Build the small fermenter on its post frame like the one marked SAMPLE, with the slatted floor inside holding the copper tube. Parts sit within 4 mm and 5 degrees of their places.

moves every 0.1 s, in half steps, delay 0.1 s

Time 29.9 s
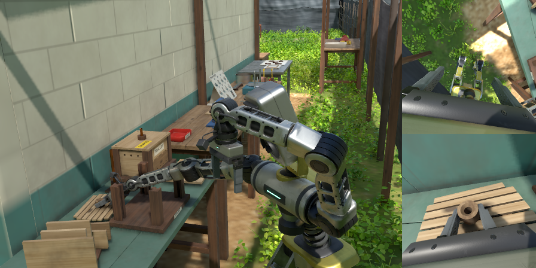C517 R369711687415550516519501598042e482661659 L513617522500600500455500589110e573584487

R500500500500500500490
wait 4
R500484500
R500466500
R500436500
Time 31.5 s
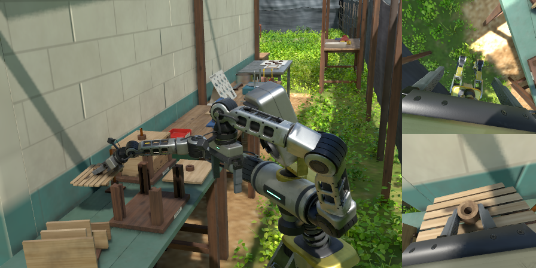C517 R373667687416551518521500598042e490640671 L513617521500600500455500589110e573584487

R579430486500504500500
R593450481500506500500
R600468479501506502500
R604486480501504502500
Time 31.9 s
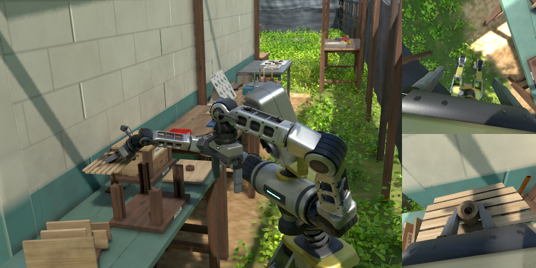C517 R392654683417551522526500597042e504644682 L513617522500600500455500589110e573584487

R606500481500504500500
R606512481498504499500
R604520480500504500500e567562513
R597530480500504500500e565560506
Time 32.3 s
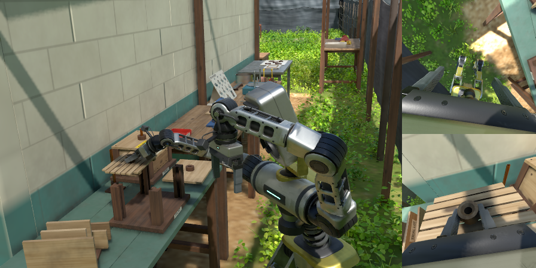C517 R415655679417550525529500596042e519658689 L513617522500600500455500589110e573584487

R584534483e560552501
R557530490501502498500e544536498
R531524494
R512514495500500500500
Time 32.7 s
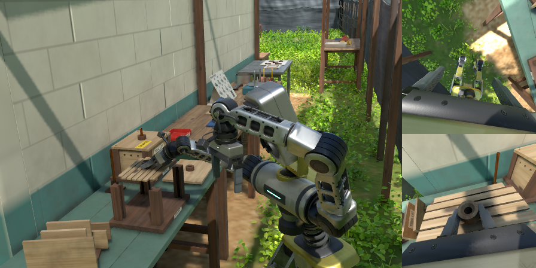C517 R430661676418550527532500595042e531669689 L513617522500600500455500589110e573583487

hold
hold
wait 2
R500506500
R500516500
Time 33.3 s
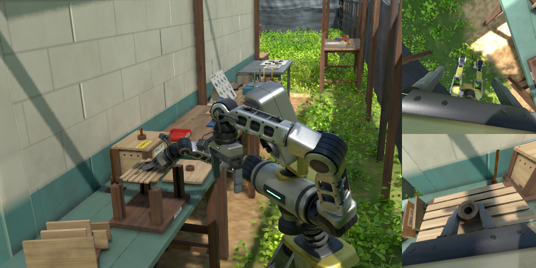C517 R431663676418550527531500595042e533671689 L513617522500600500455500589110e573583487

R502524501
R502524501498500499500
R501522498
R500518500
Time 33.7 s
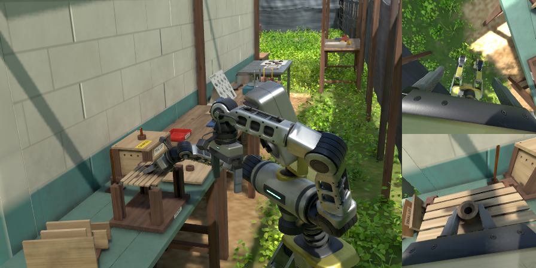C517 R431668676418551527531501595042e535672689 L513617522500600500455500589110e573583487

hold
hold
hold
R501512498
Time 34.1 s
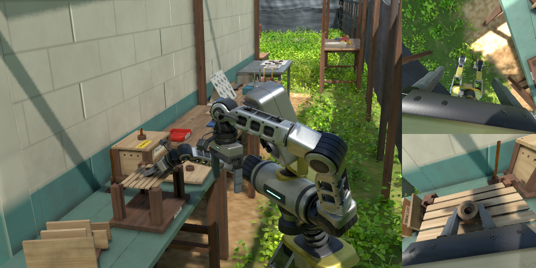C517 R431670676418551527531501595042e536672689 L513617522500600500455500589110e573583487

R501528498e511514497
R500548500e518520495
R500562500e522516496
R502570501e524518495
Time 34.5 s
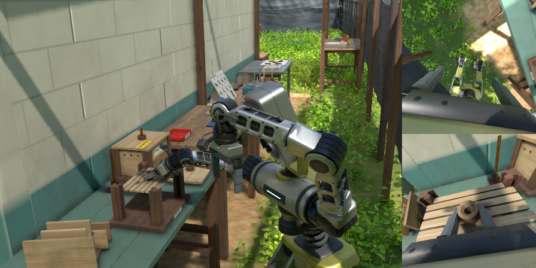C517 R431676676418551527531501595042e538674688 L513617522500600500455500589110e573583487

R502572501e523520492
R501572498e519518493
R501570498e515520492
R501562498502498501500
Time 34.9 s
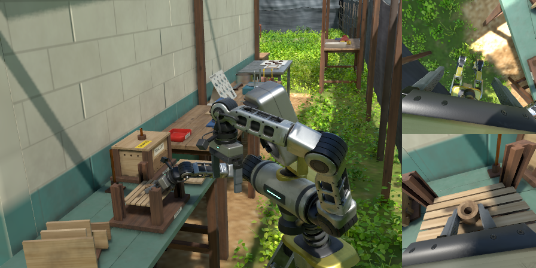C517 R431692676418551527531501595042e543678687 L513617522500600500455500589110e573583487

R500552500
R502536501
R502518501
R501506498
